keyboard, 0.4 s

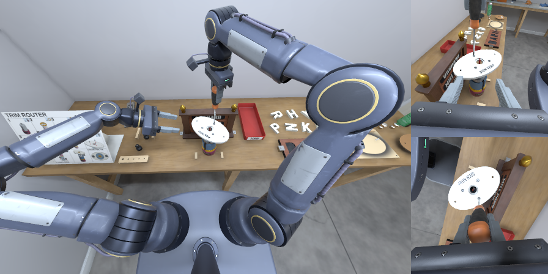R 42 354 422, 0 100 0, -43 0 90, 29. L -125 438 357, 86 47 21, 23 1 -97, 60. Base. Head -3 56. Camera 727, 0 83 55, 100 0 0

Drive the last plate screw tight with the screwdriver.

R> a2 q45 x29
